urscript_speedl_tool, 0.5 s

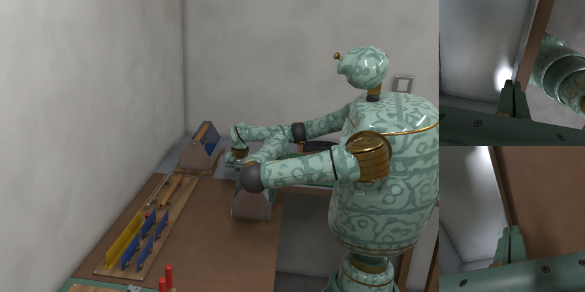R 86 739 1476, 0 100 0, -98 0 19, 1. L 204 738 1349, 0 100 0, 98 0 -20, 1. Base. Camera 786, 0 37 93, 100 -1 0

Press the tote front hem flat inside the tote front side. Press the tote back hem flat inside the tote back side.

speedl(in_tool([-0.062, 0.019, 0.005, 0.01, -0.13, 0.45]), a=5) # right
rq_move(167) # right
speedl(in_tool([-0.055, 0.019, 0.006, 0.01, -0.12, 0.46]), a=5) # left
rq_move(147) # left
set_base([0.000, 0.000, 0.000])
